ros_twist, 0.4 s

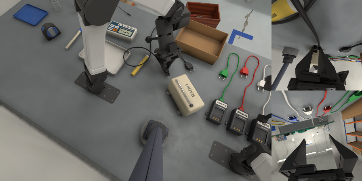R 356 -299 109, 92 12 -38, -11 99 4, 75. L 271 86 32, -40 -49 -77, 79 -62 -1, 19. Camera -102 19 590, 35 20 -91, 49 -87 0

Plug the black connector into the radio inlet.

right_twist: {linear: {x: 0.000, y: 0.000, z: 0.000}, angular: {x: 0.00, y: 0.00, z: 0.00}}
right_gripper: {position: 0.075}
left_twist: {linear: {x: -0.014, y: -0.037, z: -0.003}, angular: {x: -0.24, y: 0.09, z: -0.01}}
left_gripper: {position: 0.009}
